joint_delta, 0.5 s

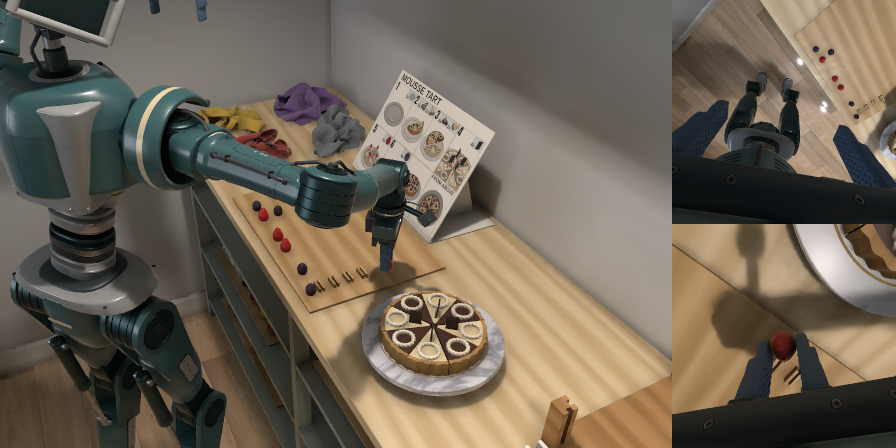R joints 88 102 -110 105 -96 69 -97, 281 -538 78, -1 -1 -100, -98 -20 1, 25. L joints 150 5 -109 75 -30 98 -117, 352 -18 520, 0 0 -100, 0 -100 0, 110. Torso joints 487. Base. Camera -751 -914 928, 74 36 -57, 43 -90 0

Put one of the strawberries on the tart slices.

R512647569450539577293499 L500500500499500500500500
